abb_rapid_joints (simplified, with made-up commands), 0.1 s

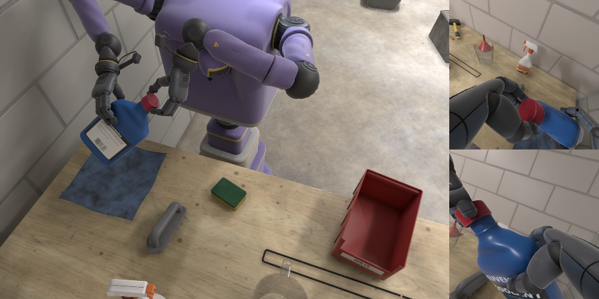R joints 139 30 -133 109 -138 27 -61, 558 -75 338, 35 43 -83, 89 11 44, 53, tips 17 6 106, 26 75 107, 7 75 107. L joints 105 24 -71 102 70 -91 147, 514 27 386, 32 -73 -60, -63 -64 45, 34, tips 17 -14 106, 26 -63 106, 7 -63 106. Torso joints 470. Camera 982 459 980, -54 -27 -80, -41 91 -3
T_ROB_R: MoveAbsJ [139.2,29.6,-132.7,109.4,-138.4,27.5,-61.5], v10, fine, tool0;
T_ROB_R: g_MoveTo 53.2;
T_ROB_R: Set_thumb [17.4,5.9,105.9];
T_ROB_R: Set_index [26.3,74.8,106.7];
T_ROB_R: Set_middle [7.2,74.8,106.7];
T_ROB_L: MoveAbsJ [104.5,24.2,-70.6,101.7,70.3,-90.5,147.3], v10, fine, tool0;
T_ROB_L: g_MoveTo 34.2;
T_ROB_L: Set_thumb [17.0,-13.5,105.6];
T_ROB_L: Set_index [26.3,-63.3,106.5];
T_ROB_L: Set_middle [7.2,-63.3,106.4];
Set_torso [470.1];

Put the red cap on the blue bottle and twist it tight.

T_ROB_R: MoveAbsJ [139.2,29.6,-132.7,109.4,-138.3,27.5,-61.5], v10, fine, tool0;
T_ROB_R: g_MoveTo 38.1;
T_ROB_R: Set_thumb [21.5,45.0,96.9];
T_ROB_R: Set_index [26.3,47.1,99.5];
T_ROB_R: Set_middle [7.2,59.1,104.5];
T_ROB_L: MoveAbsJ [106.2,22.2,-72.7,102.1,67.6,-93.7,150.8], v100, fine, tool0;
T_ROB_L: g_MoveTo 19.2;
T_ROB_L: Set_thumb [23.0,-50.5,91.6];
T_ROB_L: Set_index [26.3,-38.3,95.4];
T_ROB_L: Set_middle [7.2,-49.2,102.4];
